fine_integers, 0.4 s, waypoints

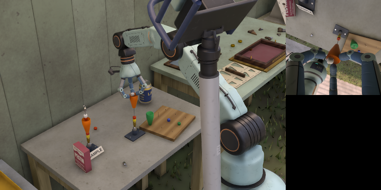R 546 -13 221, -29 7 -95, -4 -100 -6, 33, tips 0 -30 135, 21 12 133, -16 9 131. Base. Camera -591 917 1119, 65 -56 -52, -66 -75 -2
54649,-1286,22102,-30430,483,4549,3257,0,-3030,13470,2082,1212,13253,-1609,904,13056,0,0,0

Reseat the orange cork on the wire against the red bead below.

54482,-1185,20004,-30416,466,4589,5735,0,-3652,13845,3269,1866,13821,-3220,1885,13820,7,0,-2
